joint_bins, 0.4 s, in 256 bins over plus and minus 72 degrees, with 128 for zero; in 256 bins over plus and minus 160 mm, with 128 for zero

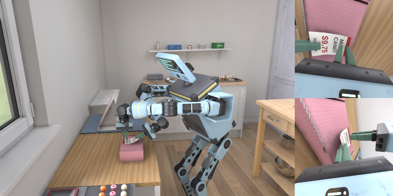R joints 132 -6 -122 101 -128 97 48, 538 -10 899, 80 -35 -49, 45 -21 87, 0. L joints 124 -8 -105 43 -75 83 -65, 614 -39 904, 0 0 -100, 91 -40 0, 10. Torso joints 384. Base. Camera 1082 1252 1567, -43 -86 -27, -89 45 -3

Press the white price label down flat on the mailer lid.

128 128 128 128 128 128 128 0 125 126 127 125 127 126 128 19 128 128 128 128
